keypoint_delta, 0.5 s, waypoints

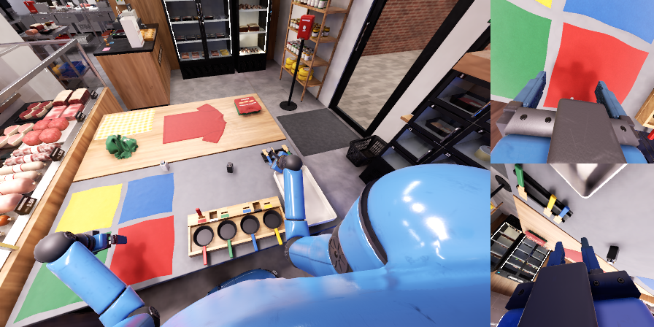R 151 671 575, -18 72 67, -48 53 -70, 33. L -536 702 166, -10 97 24, 93 0 37, 94. Base. Camera 820, 0 77 64, 100 0 0

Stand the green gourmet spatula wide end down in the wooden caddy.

R597546588522521483482487506 L500500500 B500500500
